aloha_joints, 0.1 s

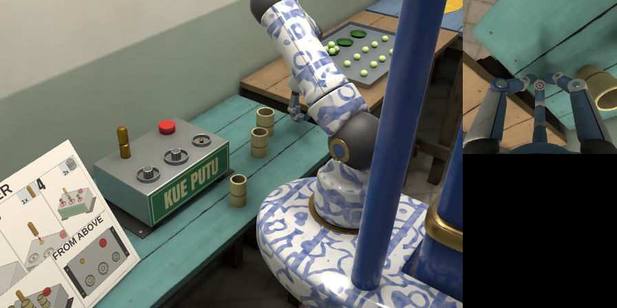R joints 12 53 -50 97 49 55 -107, 400 -356 790, 1 1 -100, 91 42 1, 17, tips 0 -17 146, 14 8 146, -15 9 146. Torso joints 465. Base. Camera -276 788 1573, 52 -63 -57, -77 -63 0
[0.218, 0.920, -0.868, 1.691, 0.854, 0.955, -1.862, 0.12, 0.000, -0.017, 0.146, 0.014, 0.008, 0.146, -0.015, 0.009, 0.146, 0.465, 0.000, 0.000, 0.000]

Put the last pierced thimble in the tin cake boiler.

[0.135, 0.826, -0.915, 1.734, 0.784, 0.991, -1.818, 0.02, 0.000, -0.010, 0.143, 0.004, 0.002, 0.141, -0.006, 0.004, 0.141, 0.465, 0.000, 0.000, 0.000]
